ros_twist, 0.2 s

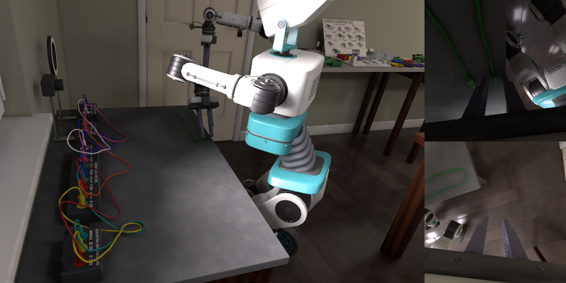R 539 -317 922, 0 -1 -100, 32 -95 1, 30. L 317 59 742, -42 40 -82, -69 -72 0, 30. Base. Camera -202 1166 1370, 36 -80 -47, -89 -45 9

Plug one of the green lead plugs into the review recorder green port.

right_twist: {linear: {x: 0.000, y: 0.000, z: 0.000}, angular: {x: 0.00, y: 0.00, z: 0.00}}
right_gripper: {position: 0.030}
left_twist: {linear: {x: -0.001, y: 0.000, z: -0.034}, angular: {x: 0.00, y: 0.00, z: 0.00}}
left_gripper: {position: 0.030}
cmd_vel: {linear: {x: 0.000, y: 0.000}, angular: {z: 0.00}}
